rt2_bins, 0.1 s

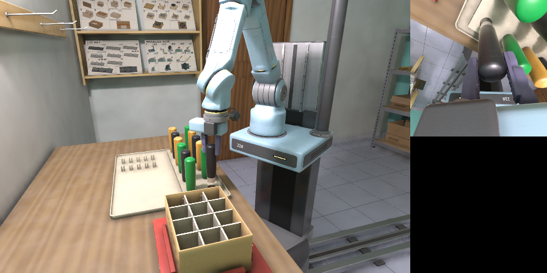R 486 85 143, 0 0 -100, 26 -97 0, 30. Camera 996 536 427, -68 -66 -33, -69 72 -2

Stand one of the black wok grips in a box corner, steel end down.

0 134 135 141 128 128 128 169
